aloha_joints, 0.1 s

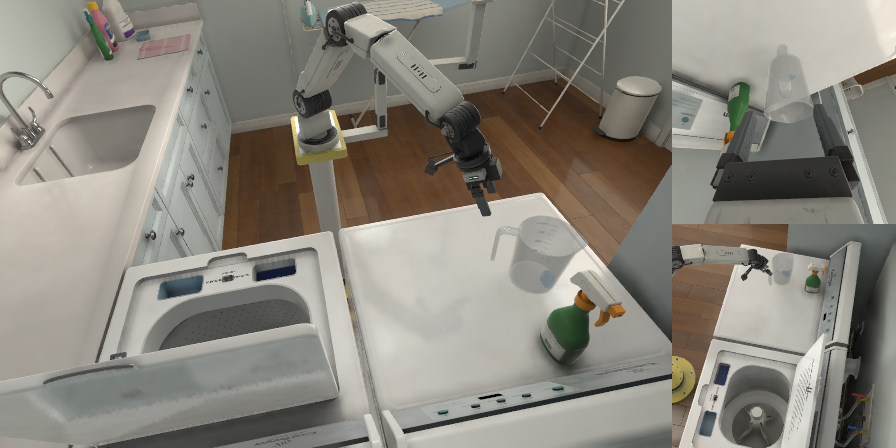R joints -28 34 78 17 46 -39, 622 315 212, 23 35 -91, -84 54 0, 66. Camera 1185 -43 773, -71 4 -70, 15 98 -10
[-0.486, 0.600, 1.368, 0.289, 0.807, -0.678, 0.97]

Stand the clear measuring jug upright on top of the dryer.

done
